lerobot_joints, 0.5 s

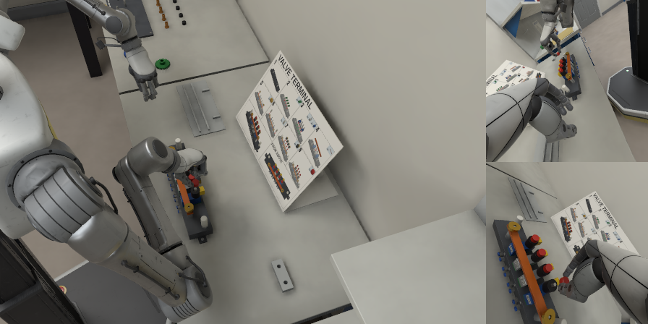R joints 18 26 -66 134 -13 -106 54, 417 -84 137, 6 -19 -98, 98 21 2, 5, tips 16 35 134, 17 65 135, 7 49 68, -11 47 60. L joints 64 81 -91 119 114 -34 -61, 475 300 143, 0 0 -100, 0 100 0, 29, tips 15 -28 134, 26 -73 136, 6 -73 136, -11 -43 71. Torso joints 840. Base. Camera 67 -746 1221, 37 47 -80, 80 -60 2
{"right_j1.pos": 17.7, "right_j2.pos": 25.9, "right_j3.pos": -66.1, "right_j4.pos": 134.4, "right_j5.pos": -12.6, "right_j6.pos": -105.5, "right_j7.pos": 53.5, "right_grip.pos": 5, "right_thumb_x.pos": 16.0, "right_thumb_y.pos": 35.0, "right_thumb_z.pos": 133.6, "right_index_x.pos": 16.8, "right_index_y.pos": 64.8, "right_index_z.pos": 135.2, "right_middle_x.pos": 7.0, "right_middle_y.pos": 48.6, "right_middle_z.pos": 68.1, "right_ring_x.pos": -11.0, "right_ring_y.pos": 47.0, "right_ring_z.pos": 60.3, "left_j1.pos": 63.9, "left_j2.pos": 80.8, "left_j3.pos": -91.1, "left_j4.pos": 119.4, "left_j5.pos": 114.4, "left_j6.pos": -34.1, "left_j7.pos": -61.1, "left_grip.pos": 28, "left_thumb_x.pos": 14.8, "left_thumb_y.pos": -28.0, "left_thumb_z.pos": 134.5, "left_index_x.pos": 25.8, "left_index_y.pos": -73.0, "left_index_z.pos": 135.9, "left_middle_x.pos": 6.5, "left_middle_y.pos": -72.7, "left_middle_z.pos": 136.0, "left_ring_x.pos": -10.6, "left_ring_y.pos": -43.2, "left_ring_z.pos": 71.1, "t1.pos": 839.5, "forward.pos": 0.0, "left.pos": 0.0, "turn_left.pos": 0.0}

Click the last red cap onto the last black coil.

{"right_j1.pos": 16.3, "right_j2.pos": 26.1, "right_j3.pos": -67.0, "right_j4.pos": 131.8, "right_j5.pos": -13.8, "right_j6.pos": -102.3, "right_j7.pos": 54.3, "right_grip.pos": 0, "right_thumb_x.pos": 16.0, "right_thumb_y.pos": 40.0, "right_thumb_z.pos": 132.6, "right_index_x.pos": 17.8, "right_index_y.pos": 58.8, "right_index_z.pos": 134.2, "right_middle_x.pos": 7.0, "right_middle_y.pos": 48.6, "right_middle_z.pos": 68.9, "right_ring_x.pos": -11.0, "right_ring_y.pos": 46.0, "right_ring_z.pos": 61.3, "left_j1.pos": 63.9, "left_j2.pos": 80.8, "left_j3.pos": -91.1, "left_j4.pos": 119.4, "left_j5.pos": 114.5, "left_j6.pos": -34.1, "left_j7.pos": -61.2, "left_grip.pos": 28, "left_thumb_x.pos": 15.0, "left_thumb_y.pos": -28.1, "left_thumb_z.pos": 134.5, "left_index_x.pos": 25.8, "left_index_y.pos": -73.0, "left_index_z.pos": 135.9, "left_middle_x.pos": 6.5, "left_middle_y.pos": -72.7, "left_middle_z.pos": 136.0, "left_ring_x.pos": -10.6, "left_ring_y.pos": -43.7, "left_ring_z.pos": 70.5, "t1.pos": 839.6, "forward.pos": 0.1, "left.pos": -0.1, "turn_left.pos": 0.0}
